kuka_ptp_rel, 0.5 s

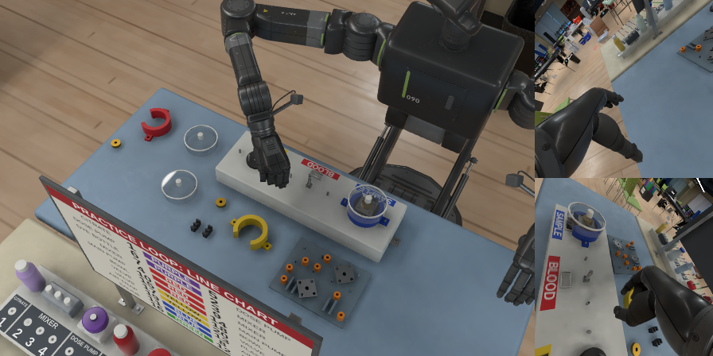R joints 101 74 -89 119 99 -55 -13, 449 -242 113, -1 0 -100, 58 82 0, 14, tips 15 27 124, 15 67 125, 7 44 72, -10 41 64, -22 40 58. L joints 84 82 -56 130 73 -80 47, 439 327 179, 0 0 -100, -100 0 0, 96, tips 15 12 123, 21 -106 124, 4 -106 125, -13 -107 122, -28 -104 102. Torso joints 166. Base. Camera 1130 148 1200, -50 -31 -81, -53 85 0

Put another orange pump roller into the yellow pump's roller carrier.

R: PTP_REL {A1 -3.91, A2 -23.00, A3 -1.49, A4 -12.99, A5 -16.33, A6 3.84, A7 20.66}
R: GRIP(13.9)
R: SET_middle({middle_x -1.0, middle_y -1.2, middle_z 0.5})
R: SET_ring({ring_x 0.0, ring_y -1.0, ring_z 1.3})
R: SET_little({little_x 0.9, little_y -1.1, little_z 1.1})
